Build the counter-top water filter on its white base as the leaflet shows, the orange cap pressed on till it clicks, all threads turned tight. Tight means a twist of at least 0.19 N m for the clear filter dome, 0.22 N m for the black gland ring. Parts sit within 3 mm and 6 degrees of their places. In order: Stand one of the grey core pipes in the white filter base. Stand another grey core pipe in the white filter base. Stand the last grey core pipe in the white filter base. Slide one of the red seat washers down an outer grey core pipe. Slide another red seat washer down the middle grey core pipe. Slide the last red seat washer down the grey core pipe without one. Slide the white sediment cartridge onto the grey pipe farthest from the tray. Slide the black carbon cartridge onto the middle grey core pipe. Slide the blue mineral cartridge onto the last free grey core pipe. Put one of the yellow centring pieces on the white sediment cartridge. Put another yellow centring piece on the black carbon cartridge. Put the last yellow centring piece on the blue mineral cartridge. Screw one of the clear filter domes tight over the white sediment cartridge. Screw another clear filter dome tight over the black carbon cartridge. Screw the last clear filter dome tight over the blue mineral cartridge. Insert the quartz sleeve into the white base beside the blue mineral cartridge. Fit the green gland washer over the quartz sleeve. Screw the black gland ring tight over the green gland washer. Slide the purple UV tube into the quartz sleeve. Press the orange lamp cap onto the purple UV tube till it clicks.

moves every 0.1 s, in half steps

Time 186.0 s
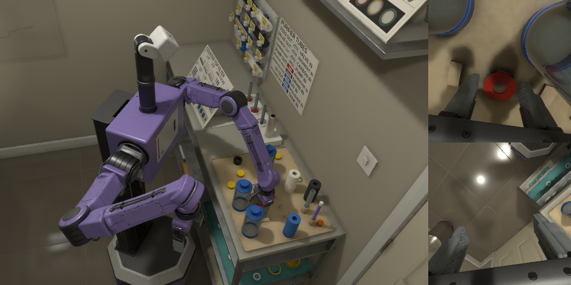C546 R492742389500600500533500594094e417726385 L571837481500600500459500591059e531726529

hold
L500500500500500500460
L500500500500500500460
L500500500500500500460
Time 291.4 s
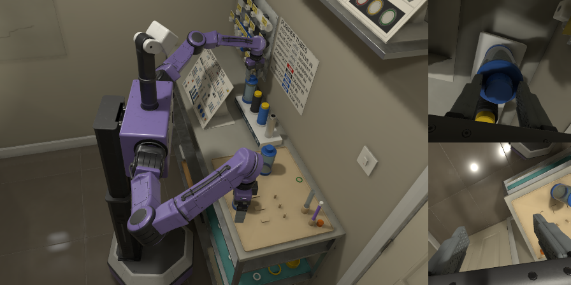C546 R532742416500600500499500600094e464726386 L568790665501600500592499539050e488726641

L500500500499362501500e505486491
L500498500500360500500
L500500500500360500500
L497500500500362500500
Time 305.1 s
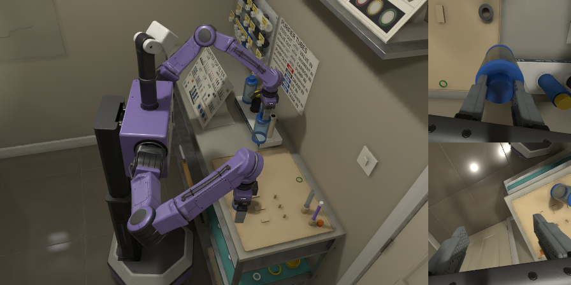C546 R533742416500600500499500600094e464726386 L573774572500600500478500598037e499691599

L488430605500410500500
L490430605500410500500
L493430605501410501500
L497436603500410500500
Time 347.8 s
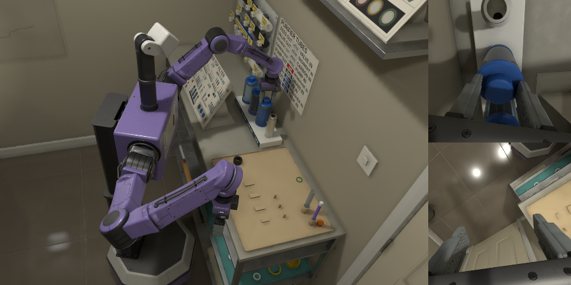C546 R517742404500600500513500599094e446726384 L583790616500600500400500491050e512695594

L500500500500380500500
L500500500500402500500
L500498500500440500500
L500500500500478500460
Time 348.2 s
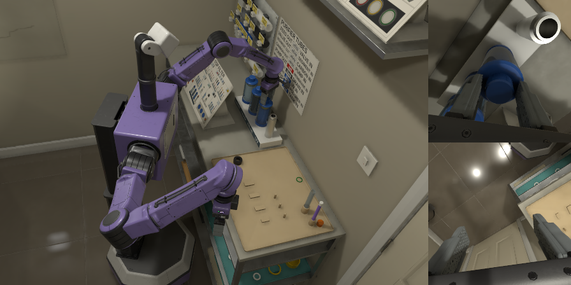C546 R518742404500600500513500599094e446726384 L583790616500600500434500425050e515695587

L499500502500524500460
L499500502500564500463
L499500502500600500500
L499502502500622500500
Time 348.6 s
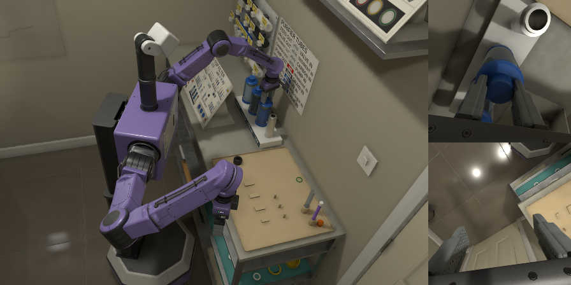C546 R518742404500600500513500599094e446726384 L583790616500600500414500449037e514695590

L499502502500632500500
L499502502498636499500e481504560
L500502500498636499500
L500502500497636501500
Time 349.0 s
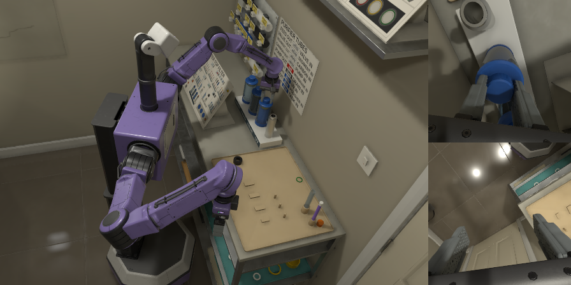C546 R517742404500600500513500599094e446726384 L583790616500600500405500531037e511696600

L500500500499636502500
L500500500499638502500e482522561
L500500500499638502500
L500500500499636502500
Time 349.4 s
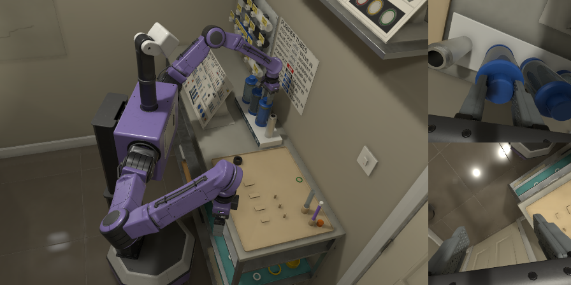C546 R518742404500600500513500599094e446726384 L583790616500600501463499593037e508699610

L497500501499636502500
L498500499498636499500
L498500499498638499500e486536551
L498500499499636502500
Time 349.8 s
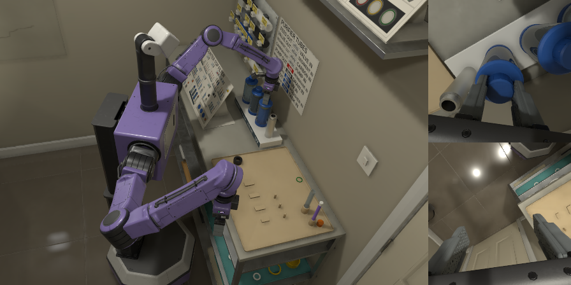C546 R518742404500600500513500599094e446726384 L583790616500600501546499589037e505704618

L500500500499636502500
L500500500499636502500
L498500499499636502500e491540538
L498500499499638502500
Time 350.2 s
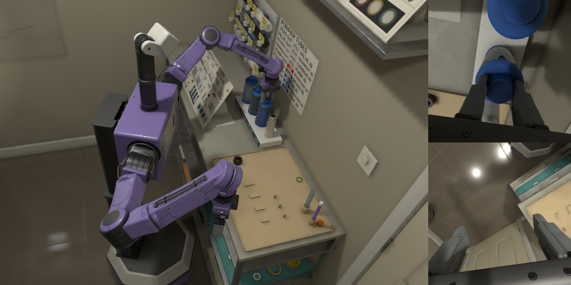C546 R517742404500600500513500599094e446726384 L583790616500600501597500522037e504710625

L498500499497638501500
L498500499497636501500
L498500499499636502500
L498500499500636500500e498532518
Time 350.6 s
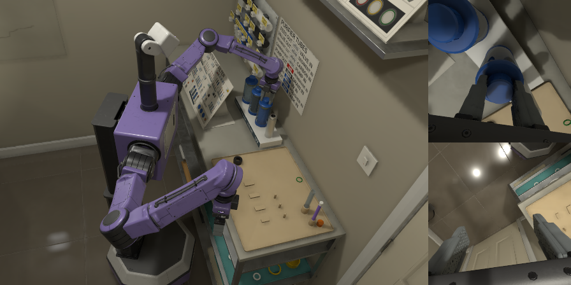C546 R518742404500600500513500599094e446726384 L583790616501600500586500449037e502717630

L498500499500638500500
L498500499500638500500
L498500499500636500500
L498500499502634501500e500528510
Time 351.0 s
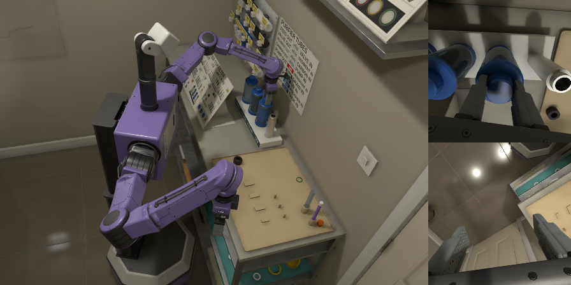C546 R518742404500600500513500599094e446726384 L583790616501600500506500400037e502722633

L500500500502620501500
L500500500500598500500
L500500500500560500500
L500500500500528500500
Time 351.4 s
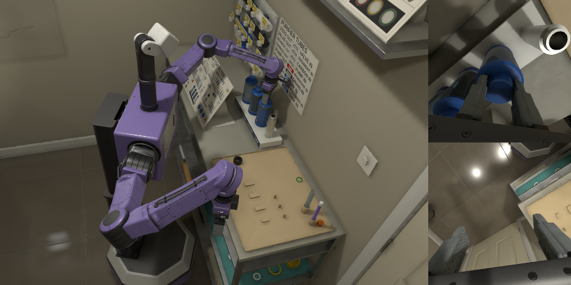C546 R517742404500600500513500599094e446726384 L583790616500600500445500416037e502725634

hold
hold
hold
L500500500500470500513
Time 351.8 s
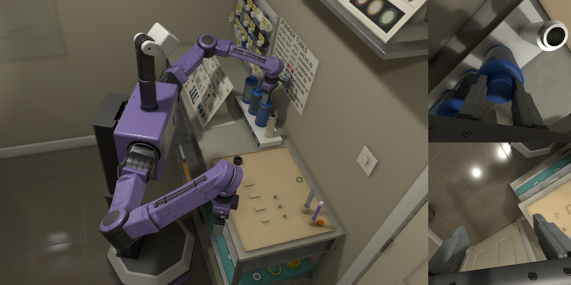C546 R517742404500600500513500599094e446726384 L583790616500600500442500418037e502725634

L498500499500436500500
L498500499500398500500
L500498500500378500500
L500500500500366500500e501480491
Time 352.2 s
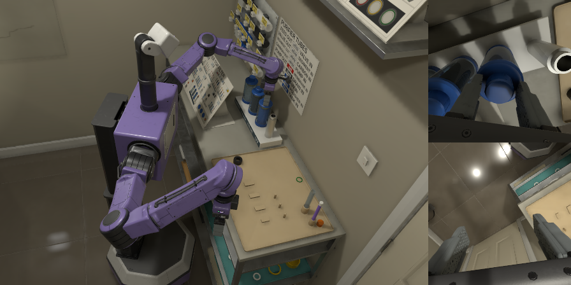C546 R517742404500600500513500599094e446726384 L583791616500600500482500402050e502723633

L500500500500362500500
L499500502500362500500
L499498502500362500500
L500498500500362500500e504470483
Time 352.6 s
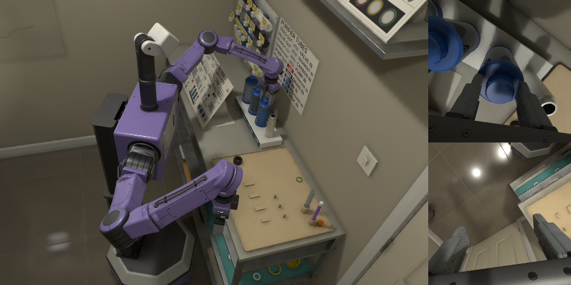C546 R517742404500600500513500599094e446726384 L583791616500600500571500430050e502718631

L500500500500362500500
L500500500499362502500
L500500500499362502500e508468474
L500498500500362500500
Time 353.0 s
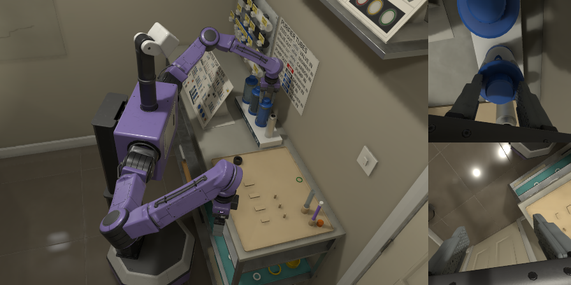C546 R517742404500600500513500599094e446726384 L583791616500600500600500510050e503712626

L498500499500362500500
L500498500500362500500
L500500500500362500500e512466462
L500498500500362500500
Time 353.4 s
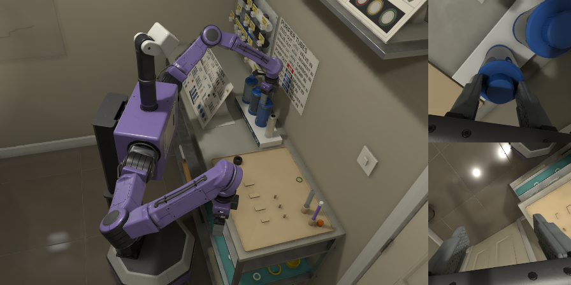C546 R517742404500600500513500599094e446726384 L583790616500600500556500583050e505705620

L500500500499362502500
L499500502499362502500
L499500502500362500500e514476451
L500500500500362500500
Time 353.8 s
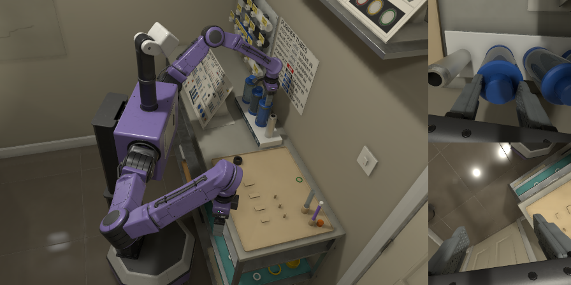C546 R517742404500600500513500599094e446726384 L583791616500600500472500596050e507700611

L500498500500362500500
L500500500500362500500
L500500500500362500500
L500500500500362500500e515490450
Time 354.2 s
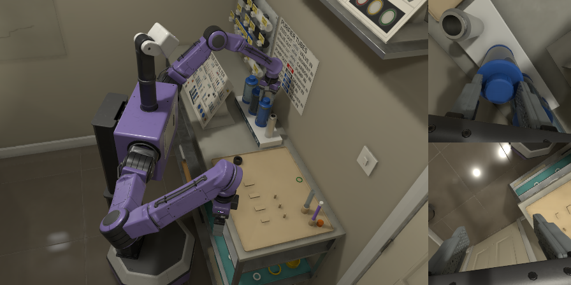C546 R517742404500600500513500599094e446726384 L583791616500600500408500540050e510696601

L500500500500362500500
L500500500500362500500
L500500500500366500500
L500500500500380500500
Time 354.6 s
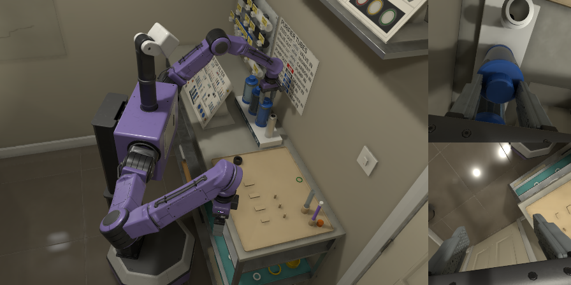C546 R517742404500600500513500599094e446726384 L583791616500600500411500455050e513696591

L500500500500402500500
L500498500500440500500
L499500502500478500460
L499500502500524500460
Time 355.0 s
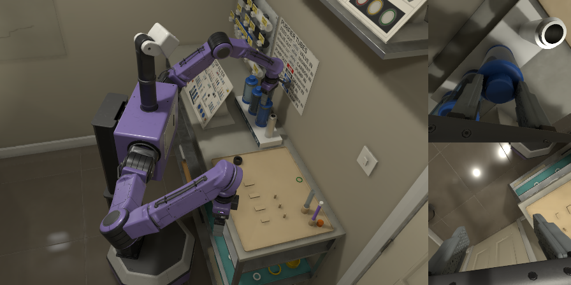C546 R518742404500600500513500599094e446726384 L583790616500600500439500421048e515696587

L499500502500562500463
L497500501500600500500e486496541
L498500499500622500500
L498500499500634500500
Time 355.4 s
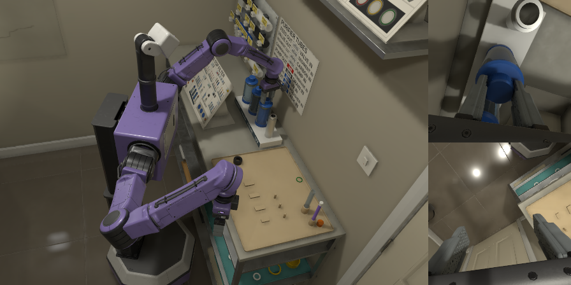C546 R518742404500600500513500599094e446726384 L583790616500600500407500463037e513695592

L498500499498636499500
L498500499497636501500
L498500499497636501500e483512564
L498500499499636502500
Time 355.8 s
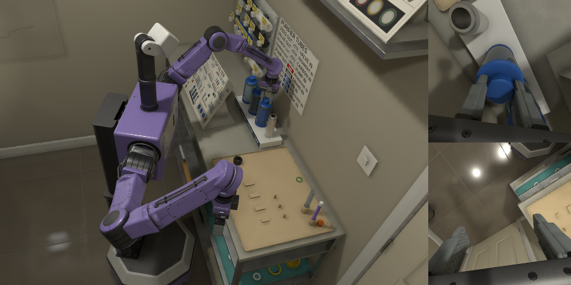C546 R518742404500600500513500599094e446726384 L583791616500600500411500546037e510696602

L498500499499638502500
L497500501499638502500
L498500499499638502500e485528557
L498500499499636502500
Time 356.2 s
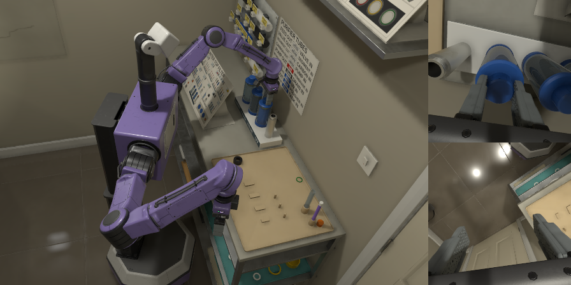C546 R518742404500600500513500599094e446726384 L583791616500600501479500598037e507700612

L498500499499636502500
L497500501499636502500
L498500499499636502500e488540545
L498500499499636502500
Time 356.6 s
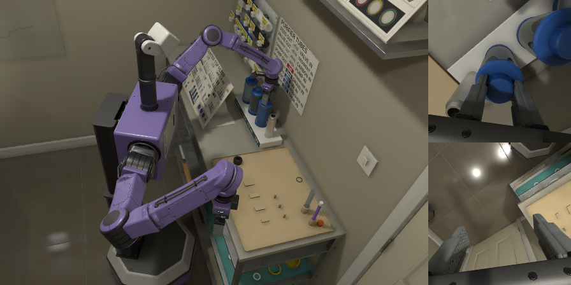C546 R518742404500600500513500599094e446726384 L583791616500600501560499580037e505706620

L498500499499636502500
L498500499499638502500
L498500499499638502500
L498500499499636502500e493540532
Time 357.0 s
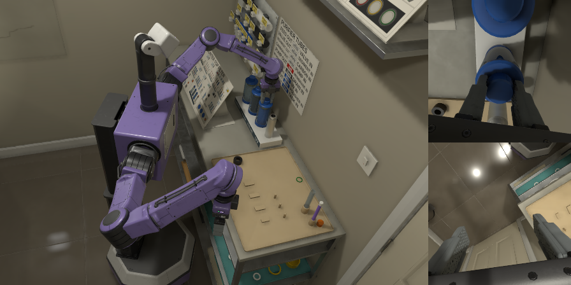C546 R518742404500600500513500599094e446726384 L583791616500600501600500505037e503712626

L498500499499636502500
L498500499499636502500
L498500499499638502500
L498500499499636502500
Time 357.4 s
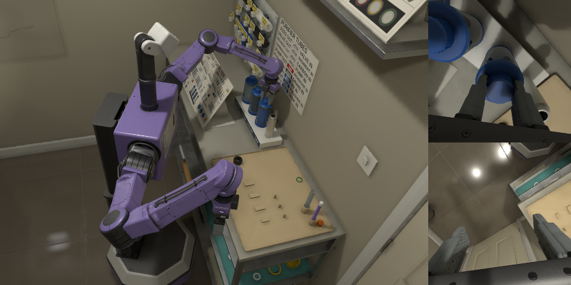C546 R518742404500600500513500599094e446726384 L583791616501600500569500427037e502718631

L500500500499634502500
L500500500500620500500
L500500500500598500500e499522509
L500500500500562500500
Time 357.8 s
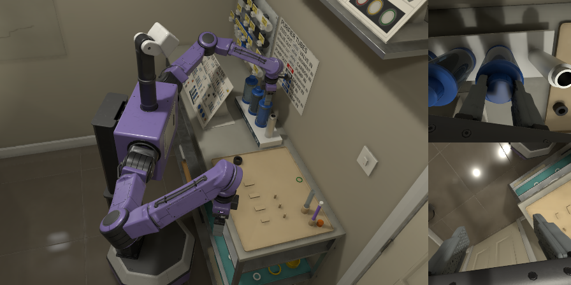C546 R517742404500600500513500599094e446726384 L583791616500600500506500400037e502723633

hold
hold
hold
L500500500500468500513
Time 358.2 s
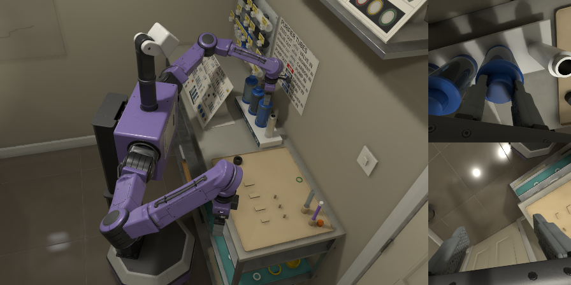C546 R517742404500600500513500599094e446726384 L583791616500600500487500401037e502724633

L498500499500438500500
L498500499500414500500
L498498499500410500500
L500498500500408500500e503486492
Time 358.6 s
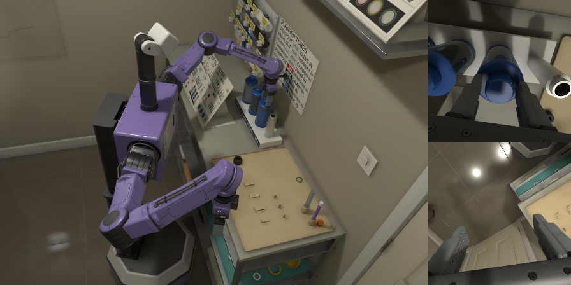C546 R517742404500600500513500599094e446726384 L583791616501600500532500405050e502721632

L500500500500408500500
L500500500500408500500
L499500502500414500500
L499500502500442500500
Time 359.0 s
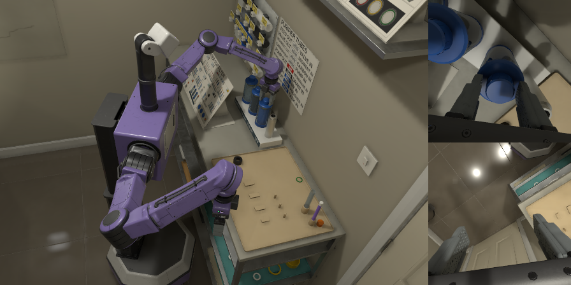C546 R518742404500600500513500599094e446726384 L583791616501600500578500438050e502718630

L500498500500476500460
L500500500500514500460
L500500500502542501463
L499500502500558500500
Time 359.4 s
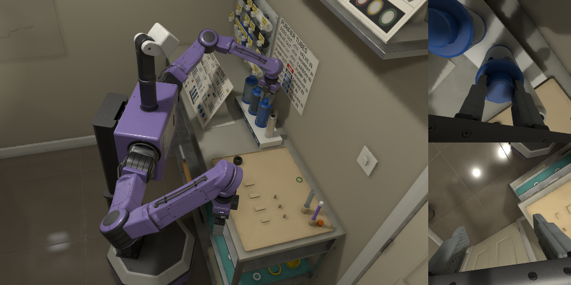C546 R518742404500600500513500599094e446726384 L583791616501600500579500438037e502717630

L499500502500562500500
L500500500502560501500
L500500500502560501500e500516507
L500500500500556500500
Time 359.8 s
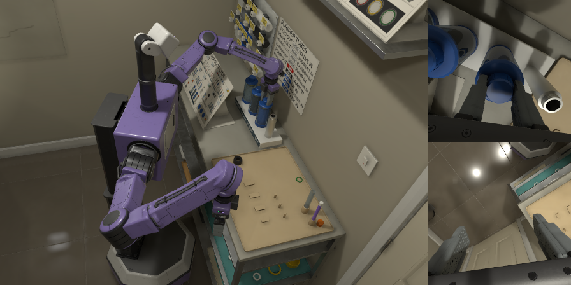C546 R517742404500600500513500599094e446726384 L583791616501600500550500413037e502720632

L500500500502552501500
L500500500502548501500
L500500500500544500500
L500500500500530500500
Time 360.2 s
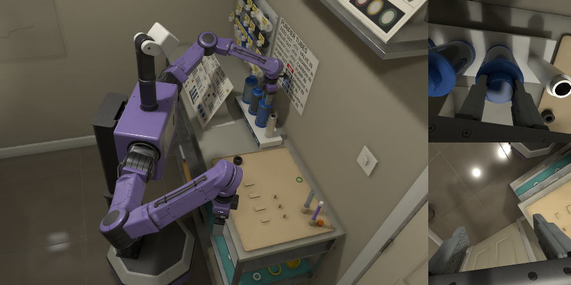C546 R517742404500600500513500599094e446726384 L583791616500600500520500402037e502722633

hold
hold
hold
L500500500502470501513
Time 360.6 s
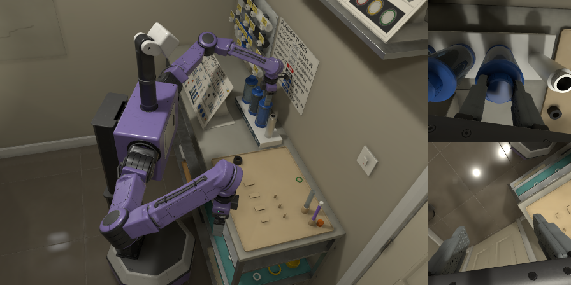C546 R517742404500600500513500599094e446726384 L583791616500600500514500401037e502722633

L500500500502436501500
L500500500500404500500
L500498500500388500500e501482491
L500498500500380500500
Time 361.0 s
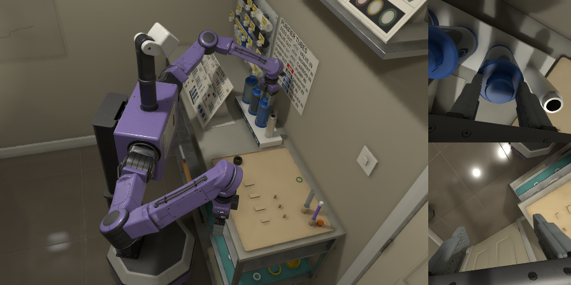C546 R518742404500600500513500599094e446726384 L583791616500600500561500421050e502719631

L499500502500378500500
L500500500500378500500
L500500500500378500500
L500498500500376500500e505472479
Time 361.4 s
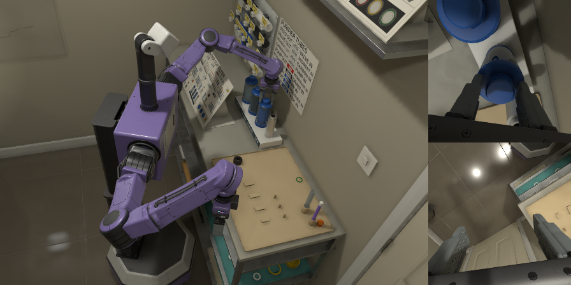C546 R517742404500600500513500599094e446726384 L583791616500600500599500486050e503714628

L498498499500376500500
L498498499500376500500
L500500500500378500500
L500500500500378500500e510470468
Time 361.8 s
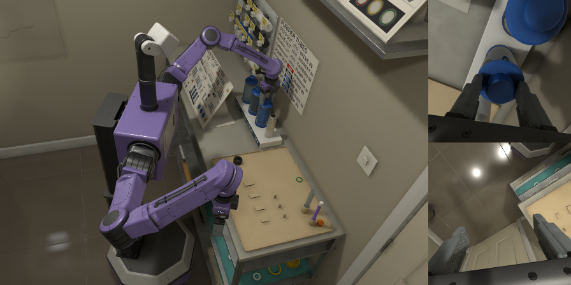C546 R517742404500600500513500599094e446726384 L583791616500600500580500560050e504708623

L500500500500378500500
L500500500499378502500
L500500500500378500500
L500500500500378500500e510474461
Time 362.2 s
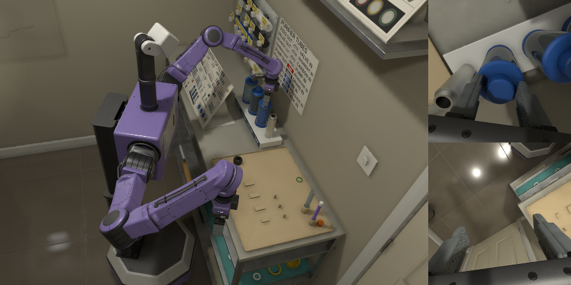C546 R517742404500600500513500599094e446726384 L583791616500600500515500599050e506703616

L500498500500380500500
L500498500500390500500
L499500502500406500500
L500500500500440500500
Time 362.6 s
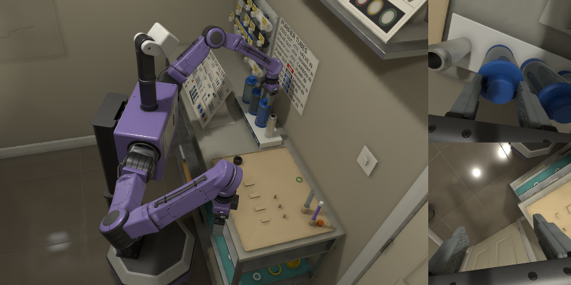C546 R517742404500600500513500599094e446726384 L583791616500600500447500585050e508699609

L500500500500476500460
L500500500500520500460
L499500502498554499463
L499500502500574500500
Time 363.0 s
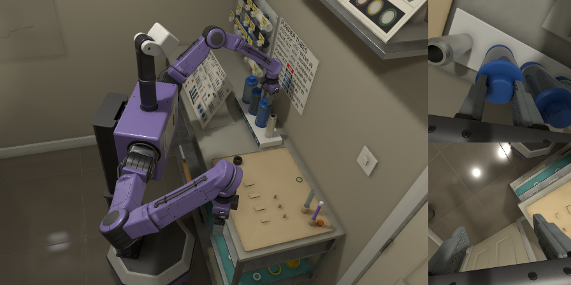C546 R517742404500600500513500599094e446726384 L583791616500600500449500586037e508699609

L500500500500580500500e489516536
L500500500500580500500
L500500500500578500500
L500500500500494500500
